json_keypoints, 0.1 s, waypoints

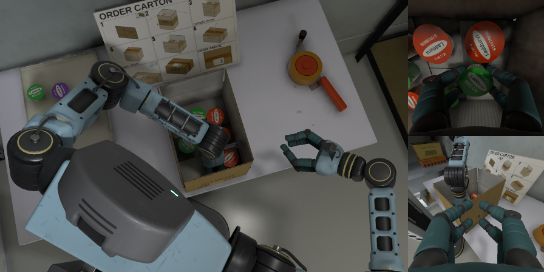R 387 -205 291, 0 91 -41, 100 0 0, 10, tips 19 -13 132, 19 13 131, -19 13 131, -19 -13 131. L 313 -23 52, 0 1 -100, -74 -68 0, 30, tips 19 24 130, 19 -23 130, -19 -25 131, -19 25 131. Base. Camera 85 -115 1250, 23 12 -97, 45 -89 0
{"right": {"points": [387.5, -314.2, 340.0, 372.5, -204.9, 290.7, 402.0, -204.8, 290.7], "thumb": [19.0, -12.9, 131.5], "index": [18.6, 12.8, 131.0], "middle": [-18.6, 12.6, 131.3], "ring": [-18.6, -13.4, 131.3]}, "left": {"points": [313.3, -24.1, 171.9, 294.2, -39.7, 51.8, 331.4, -5.7, 52.0], "thumb": [18.6, 23.5, 130.2], "index": [18.6, -23.1, 130.4], "middle": [-18.6, -24.9, 130.7], "ring": [-18.6, 25.0, 130.7]}, "base": [0.0, 0.0, 0.000]}

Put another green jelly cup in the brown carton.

{"right": {"points": [387.3, -314.2, 340.2, 372.2, -204.8, 290.8, 402.0, -204.7, 290.9], "thumb": [19.0, -13.1, 131.6], "index": [18.6, 13.0, 131.4], "middle": [-18.6, 13.0, 131.4], "ring": [-18.6, -13.5, 131.2]}, "left": {"points": [313.5, -22.0, 158.9, 300.2, -33.6, 38.9, 326.9, -9.2, 39.0], "thumb": [18.4, 19.5, 129.2], "index": [18.6, -15.9, 128.4], "middle": [-18.6, -15.0, 128.5], "ring": [-18.6, 15.0, 128.5]}, "base": [0.0, -0.2, 0.000]}
